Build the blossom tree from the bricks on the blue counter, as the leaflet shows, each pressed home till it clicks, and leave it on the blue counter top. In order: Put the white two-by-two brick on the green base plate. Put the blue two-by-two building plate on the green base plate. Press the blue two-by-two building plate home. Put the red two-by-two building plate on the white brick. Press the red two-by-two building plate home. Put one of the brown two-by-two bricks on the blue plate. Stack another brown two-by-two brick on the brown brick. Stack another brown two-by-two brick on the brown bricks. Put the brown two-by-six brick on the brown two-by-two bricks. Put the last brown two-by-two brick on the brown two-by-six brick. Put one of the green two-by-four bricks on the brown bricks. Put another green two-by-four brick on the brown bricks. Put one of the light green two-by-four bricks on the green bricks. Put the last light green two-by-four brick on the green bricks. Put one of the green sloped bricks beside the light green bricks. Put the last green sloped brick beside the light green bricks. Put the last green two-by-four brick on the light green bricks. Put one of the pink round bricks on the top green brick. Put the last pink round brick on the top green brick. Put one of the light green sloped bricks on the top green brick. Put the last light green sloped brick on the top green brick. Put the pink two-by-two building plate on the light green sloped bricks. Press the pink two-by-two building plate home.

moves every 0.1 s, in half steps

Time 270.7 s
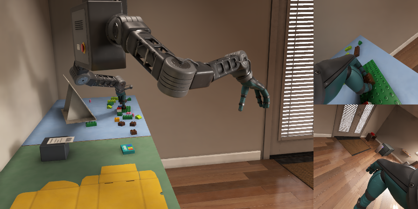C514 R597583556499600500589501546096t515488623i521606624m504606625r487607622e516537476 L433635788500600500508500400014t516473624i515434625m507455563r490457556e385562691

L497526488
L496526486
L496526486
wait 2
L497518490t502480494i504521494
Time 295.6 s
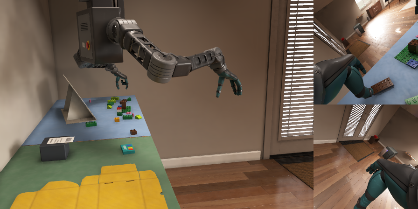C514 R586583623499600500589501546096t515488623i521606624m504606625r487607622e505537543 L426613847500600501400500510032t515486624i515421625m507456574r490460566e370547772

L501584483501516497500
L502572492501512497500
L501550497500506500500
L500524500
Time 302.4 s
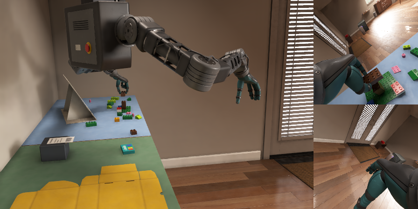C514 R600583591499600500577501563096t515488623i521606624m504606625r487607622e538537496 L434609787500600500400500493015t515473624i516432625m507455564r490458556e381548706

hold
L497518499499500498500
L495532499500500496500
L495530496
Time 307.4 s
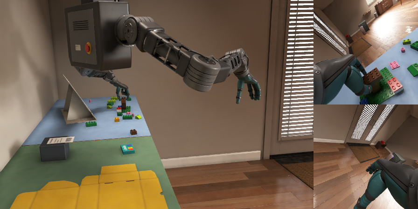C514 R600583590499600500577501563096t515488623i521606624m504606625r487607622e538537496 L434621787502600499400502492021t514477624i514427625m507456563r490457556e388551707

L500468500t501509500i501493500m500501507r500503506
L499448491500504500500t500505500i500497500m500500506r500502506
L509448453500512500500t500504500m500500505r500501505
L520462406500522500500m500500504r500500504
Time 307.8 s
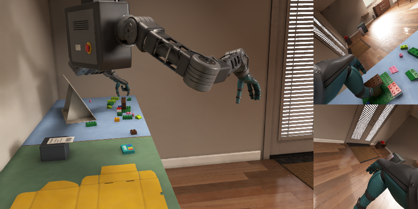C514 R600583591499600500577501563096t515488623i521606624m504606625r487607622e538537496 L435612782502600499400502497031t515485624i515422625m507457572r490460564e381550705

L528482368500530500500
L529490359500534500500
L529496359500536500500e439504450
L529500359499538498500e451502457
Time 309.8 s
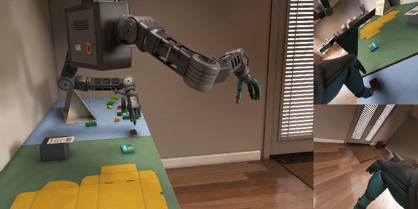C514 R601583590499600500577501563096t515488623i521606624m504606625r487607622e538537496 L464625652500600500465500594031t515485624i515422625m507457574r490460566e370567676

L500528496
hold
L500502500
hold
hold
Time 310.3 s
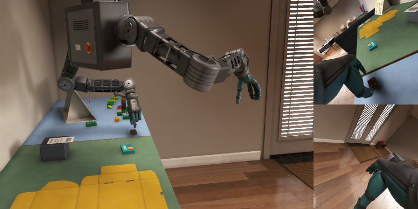C514 R600583590499600500577501563096t515488623i521606624m504606625r487607622e538537496 L464628652500600499465501594031t515485624i515422625m507457574r490460566e371568675

hold
L500510500
L500522500
L499532498500502500500
L502532499t500495500i500505500
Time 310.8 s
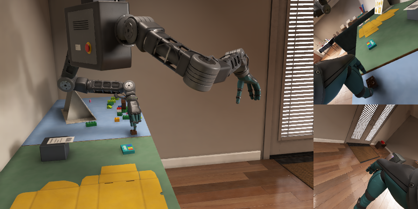C514 R600583590499600500577501563096t515488623i521606624m504606625r487607622e538537496 L464630652500600499465501594031t515485624i515422625m507457574r490460566e371568675

L502528499
L500524500t500495500
L498516501t500496500i500504500
L500510500t500496500i500504500
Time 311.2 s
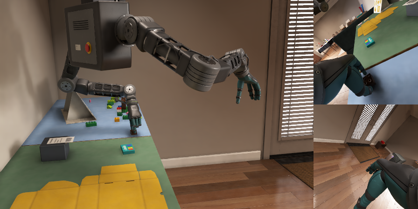C514 R600583590499600500577501563096t515488623i521606624m504606625r487607622e538537496 L464636652500600499466501594023t515480624i515427625m507457574r490460566e372569674

Li500504500
Lt500496500i500504500
Lt500496500i500504500
Lt500496500i500504500
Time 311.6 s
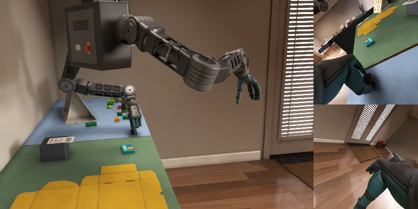C514 R600583590499600500577501563096t515488623i521606624m504606625r487607622e538537496 L464637651500600499466501594017t515476624i515431625m507457574r490460566e373569674

Lt500498500i500502500
Lt500493498i501507498m500500498r500500498
Lt501488497i502513497m500500497r500500497
Lt501487496i502513496m500500497r500500497
Lt501486497i502514497m500500497r500500497
L498486501500498500500m500500497r500500497
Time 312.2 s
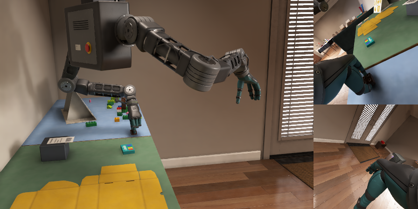C514 R600583590499600500577501563096t515488623i521606624m504606625r487607622e538537496 L464637651500600499466501594015t515474624i515433625m507456570r490460562e373569674

L498460504m500500497r500500497
L493434527500490500500i502514496m500500497r500499497
L486418565500480500500e463466527
L477422601500472500500m500500497r500499498e453454531
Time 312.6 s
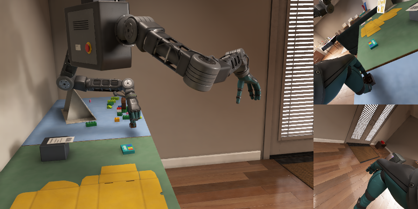C514 R601583590499600500577501563096t515488623i521606624m504606625r487607622e538537496 L463628655500600499462501592015t515474624i515433625m507456567r490459559e368565677

L473436622500468500500e453450531
L473452633500466500500m500499497r500499498e458450528
L472462639500464500500e465456519
L470468640500462500500
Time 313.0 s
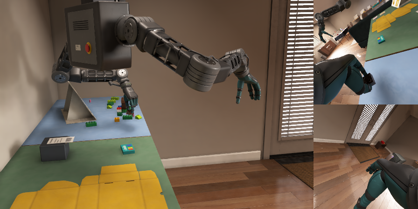C514 R600583591499600500577501563096t515488623i521606624m504606625r487607622e538537496 L457614683501600499439501580015t515475624i515433625m507456563r490458556e360555683

L470472640500460500500
L470476640500458500500
L470478640500458500500
L470482640500458500500
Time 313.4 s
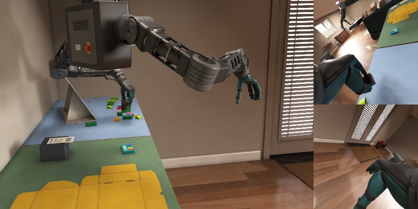C514 R600583590499600500577501563096t515488623i521606624m504606625r487607622e538537496 L451609711501600499419501559015t515475624i515433625m507455563r490458556e356551685

L471482641500458500500
L471484641501458502500
L471484641501460502500
L470486640503460501500
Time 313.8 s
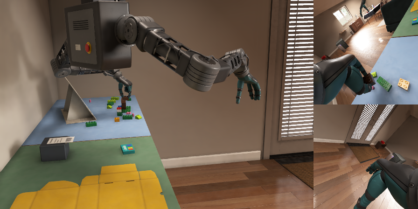C514 R600583590499600500577501563096t515488623i521606624m504606625r487607622e538537496 L445606739501600499406501534015t515475624i515433625m507455563r490458556e359550689

L470486643502462499500
L469490641502462499500
L471492641501464502500
L473498636501468502500
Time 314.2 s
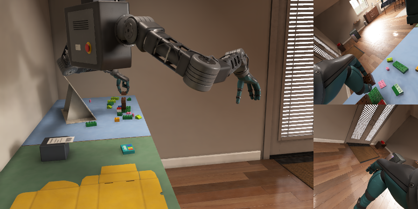C514 R600583590499600500577501563096t515488623i521606624m504606625r487607622e538537496 L438604768502600499400502508015t515475624i515433625m507455563r490458556e367548698

L475506625501474502500
L480520594503480501500
L490534553503488501500
L497534518
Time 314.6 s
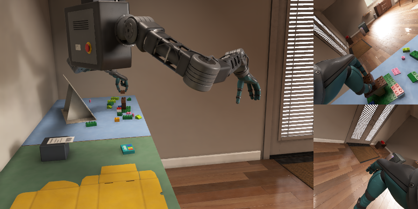C514 R600583591499600500577501563096t515488623i521606624m504606625r487607622e538537496 L434606787502600500400502493015t515475624i515433625m507455563r490458556e379546706

L501520502
hold
Lt502486496r500499500
hold
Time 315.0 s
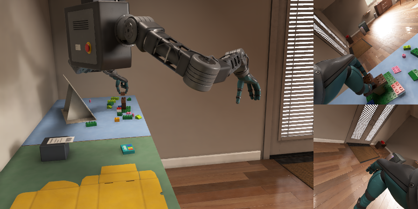C514 R600583591499600500577501563096t515488623i521606624m504606625r487607622e538537496 L434609788502600500400502493015t515475624i515433625m507455563r490457556e381547706

hold
hold
hold
L500508500500496500500
L498516501499494503500
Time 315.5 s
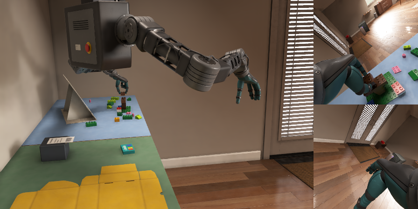C514 R600583591499600500577501563096t515488623i521606624m504606625r487607622e538537496 L434609788501600500400502492015t516475624i515433625m507455563r490457556e381547706

L500524500
L503524501
L503520501
L504514502
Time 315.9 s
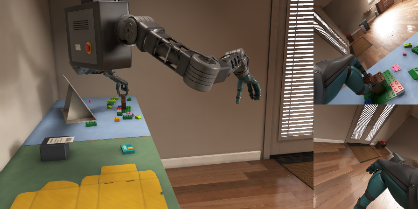C514 R600583590499600500577501563096t515488623i521606624m504606625r487607622e538537496 L434614788500600500400500490015t516475624i515433625m507455563r490457556e383548706

L504510502
L504508502
L500506500
hold
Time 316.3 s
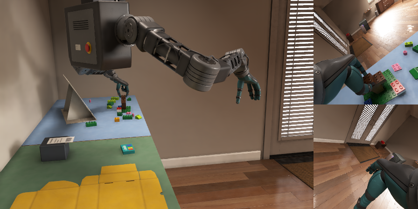C514 R600583591499600500577501563096t515488623i521606624m504606625r487607622e538537496 L434615788500600500400500490015t515475624i515434625m507455563r490457556e384549706

hold
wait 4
L499508498t502476493i503522492m500500501
L497514495t504464486i506533485
L498518492t505462484i507535483
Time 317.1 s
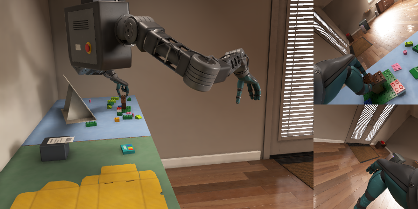C514 R600583591499600500577501563096t515488623i521606624m504606625r487607622e538537496 L434616788501600500400501490015t515474624i515434625m507455564r490457556e384549706

L497524490500500500500t505462484m500500499
L495528489i507535483
L494526487
L496526486
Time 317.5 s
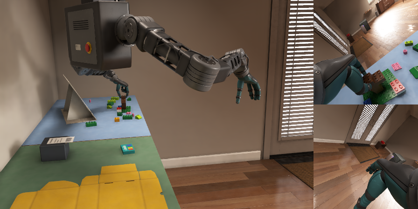C514 R600583591499600500577501563096t515488623i521606624m504606625r487607622e538537496 L434617788501600501400501490014t515473624i515434625m507455563r490457556e383550705

hold
L497526488
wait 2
L497518490t502480494i503520494
L499512494t500499500i500501500
L499506498t500502500i500498500
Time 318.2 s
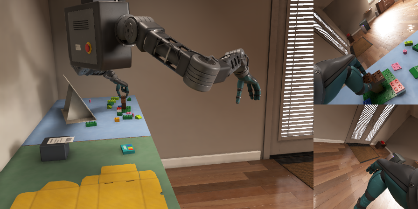C514 R600583591499600500577501563096t515488623i521606624m504606625r487607622e538537496 L434617788501600501400501490015t515474624i515432625m507455563r490457556e384550706

L500500500t500504500i500497500
L501496502t500510500i500492500m500501503r500501502
L501490502t500504500i500497500m500501505r500502504
L501470502t500513500i500487500m500500506r500501505
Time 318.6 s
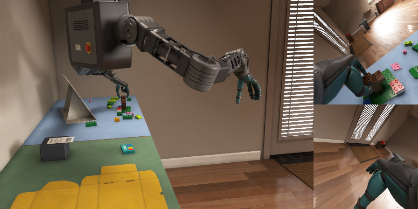C514 R600583591499600500577501563096t515488623i521606624m504606625r487607622e538537496 L434616788501600500400501490025t514481624i514425625m507456565r490458558e384549706

L499446498500494500500t501520500i501479500m499500506r500501506
L501428486497476499500i501482500m499500506r500501505
L502422468497458499500r500501504
L507428446497446499500t500504500i500498500e410502445
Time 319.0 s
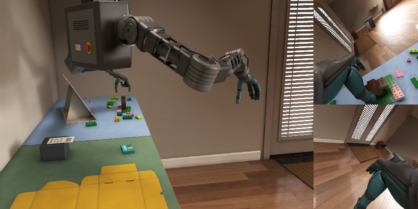C514 R600583591499600500577501563096t515488623i521606624m504606625r487607622e538537496 L434605786501600499402500480053t515499624i515406625m506457572r490459564e373547702

L511444426496436498500m500500501e418518426
L514464407495428496500e431530413
L512482397495426496500m500500501e447536408
L514494396497424495500e471548405
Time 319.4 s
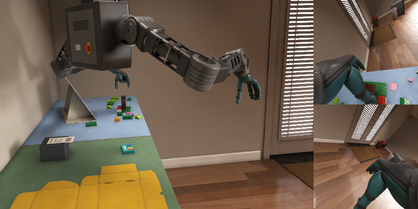C514 R600583590499600500577501563096t515488623i521606624m504606625r487607622e538537496 L436595771502600498420500439056t515502624i515405625m506457574r490460566e359552686

L513502398497424495500e492558406
L508506402498424497500e511564407
L501508406498424497500e525562406
L495510407500422496500e533558405
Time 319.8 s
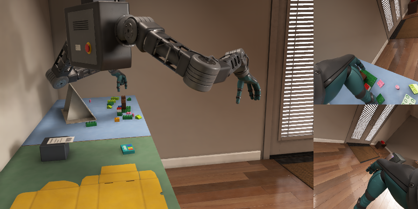C514 R600583590499600500577501563096t515488623i521606624m504606625r487607622e538537496 L438596748506600499468501405056t515501624i515405625m506457574r490460566e359564667

L486510408500422496500
L478512410500424496500
L469510414500424496500
L462512418500424496500e532522418
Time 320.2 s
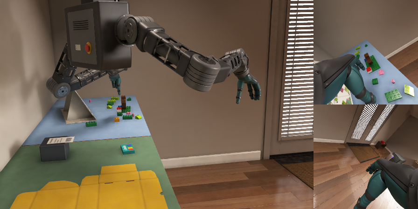C514 R600583590499600500577501563096t515488623i521606624m504606625r487607622e538537496 L434597731510599504521502402056t515502624i515405625m506457574r490460566e367573647

L452512421498424497500e514508435
L444512427501424497500e502498450
L437512431501424497500e486488466
L433514433501424497500e482486474
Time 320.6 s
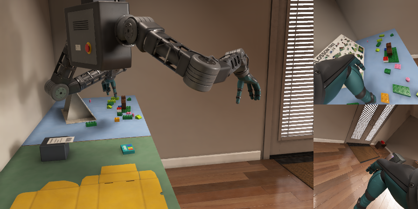C514 R600583591499600500577501563096t515488623i521606624m504606625r487607622e538537496 L425598718510599510563502422056t515502624i515405625m506457574r490460566e368573635

L429516438501424497500e496490458
L428522439501424497500e519498435
L428532439502424499500e534498421
L427544441502426499500e534496428
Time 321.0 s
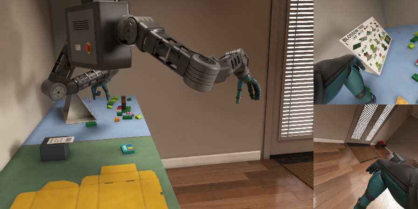C514 R600583590499600500577501563096t515488623i521606624m504606625r487607622e538537496 L409602704505598517596500471056t515501624i515405625m506456574r490460566e369571623

L432564446502426499500e518492452
L441580454503426501500e510498478
L460594468503430501500e520508497
L478594483503442501500e523516512
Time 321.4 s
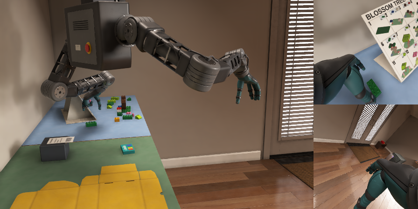C514 R600583590499600500577501563096t515488623i521606624m504606625r487607622e538537496 L396617694496598519598500521056t515501624i515405625m506456574r490460566e373570616

L493576492500464500500e508512521
L496548498500484500500e493506523
L500522500e490500515
L500508500
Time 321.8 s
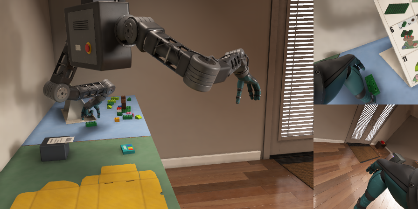C514 R600583591499600500577501563096t515488623i521606624m504606625r487607622e538537496 L395628693492598519593500538056t515501624i515405625m506456574r490460566e373572619

hold
hold
hold
hold
L499508503
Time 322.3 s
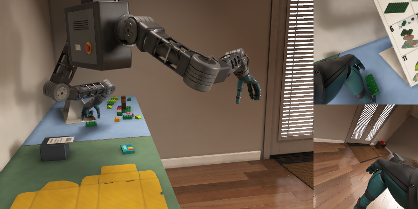C514 R600583590499600500577501563096t515488623i521606624m504606625r487607622e538537496 L395629693492598519593500537056t515501624i515405625m506456574r490460566e373572620

L497518507500498500500
L495528508
L496530505t500494500i500505500
L498526501
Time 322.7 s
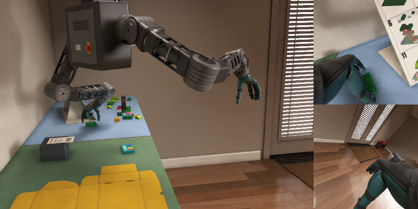C514 R600583591499600500577501563096t515488623i521606624m504606625r487607622e538537496 L394633694492598518592500538054t515500624i515407626m506456574r490460566e374573620

L500520500t500494500i500504500
L503514501t500494500i500504500
L500510500t500494500i500504500
Lt500495500i500504500
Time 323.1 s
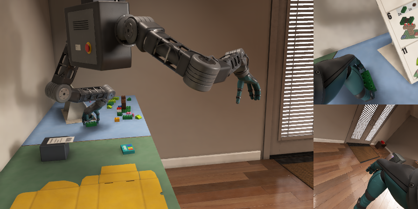C514 R600583590499600500577501563096t515488623i521606624m504606625r487607622e538537496 L394637694492598519592500538043t515492624i515413626m506456574r490460566e375573620

Lt500495500i500505500
Lt500500501
Lt500495500i500504500m500500499
Lt501489500i501509500m500500497r500500498
